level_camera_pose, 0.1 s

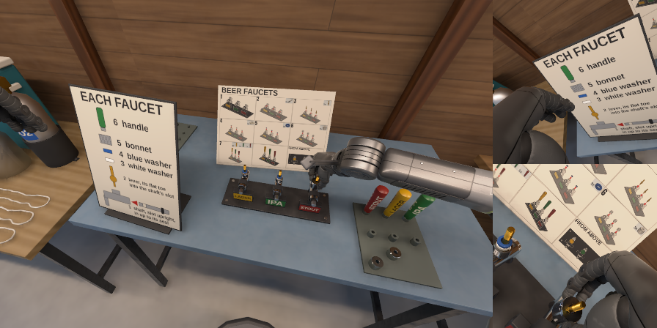R 212 493 410, -1 100 0, -4 0 100, 19, tips 11 29 124, 25 63 125, 7 63 125, -9 40 60, -21 39 54. L -323 196 221, 0 100 0, 16 0 -99, 96, tips 15 12 123, 21 -106 124, 4 -106 125, -13 -107 122, -28 -104 102. Base. Head -9 45. Camera 619, 0 71 70, 100 0 0
R553623353499600500496500600019t500500500i500500500m500500500r500500500l500500500 L419549305500600500516500401096t500500500i500500500m500500500r500500500l500500500 B500500500 E500500

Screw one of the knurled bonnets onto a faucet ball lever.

R553623353500600500515500599003t511542479i495478491m499479489r500500498l500500499
